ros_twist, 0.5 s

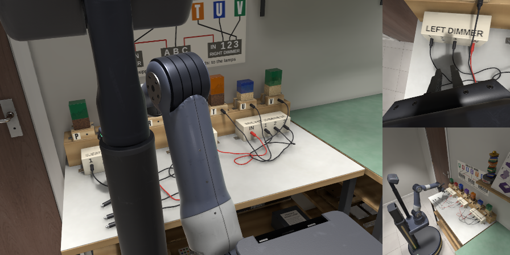R 579 144 129, 39 17 -90, 41 -91 1, 24. Base. Camera -335 176 621, 86 -27 -43, -33 -94 -5

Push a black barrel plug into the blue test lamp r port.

twist: {linear: {x: -0.080, y: 0.030, z: 0.000}, angular: {x: 0.00, y: 0.00, z: 1.47}}
gripper: {position: 0.024}
cmd_vel: {linear: {x: 0.000, y: 0.000}, angular: {z: 0.000}}
